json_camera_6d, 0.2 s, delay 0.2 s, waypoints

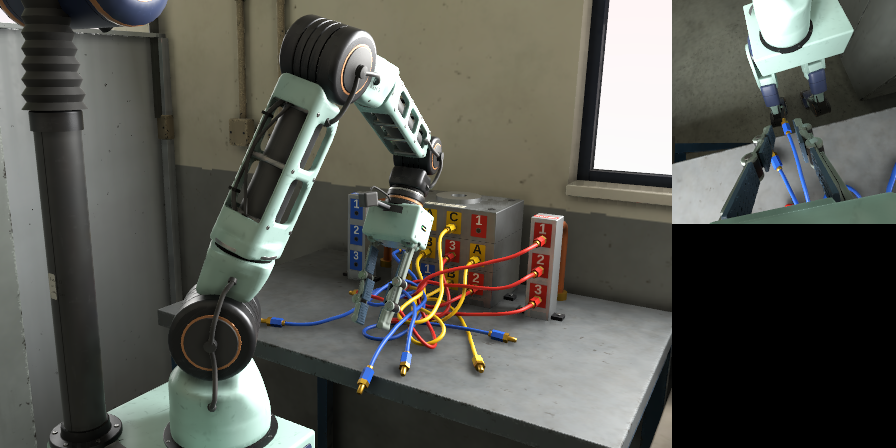R 60 144 1023, -28 94 -21, -82 -13 56, 34. Base. Camera 474, 0 -97 -23
{"arm": {"position": [0.060, 0.144, 1.023], "rotation": [-0.496, -0.326, -0.805, -0.821, -0.125, 0.557], "gripper": 0.034}, "base": [0.000, 0.000, 0.000]}

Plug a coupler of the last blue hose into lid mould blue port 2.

{"arm": {"position": [0.058, 0.149, 1.024], "rotation": [-0.493, -0.298, -0.817, -0.829, -0.124, 0.545], "gripper": 0.034}, "base": [0.000, 0.001, 0.000]}
